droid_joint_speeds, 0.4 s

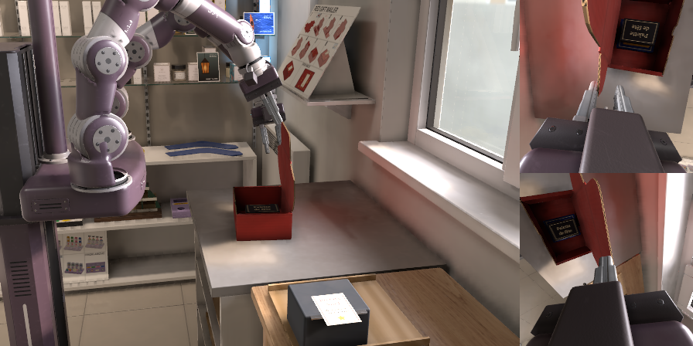R joints -24 6 13 100 -21 39 -45, 484 -56 303, 44 -5 -90, 89 -10 44, 0. L joints 2 29 14 91 31 44 -123, 521 123 174, 12 -36 -93, -98 12 -18, 31. Torso joints 689. Base. Camera 177 -1361 598, 19 93 -31, 98 -20 1

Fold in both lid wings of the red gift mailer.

[0.01, 0.01, 0.00, -0.01, 0.01, 0.00, -0.01, 1.00, -0.01, 0.01, -0.01, -0.01, -0.02, 0.01, 0.02, 1.00, 0.000, 0.000, 0.000, 0.000]
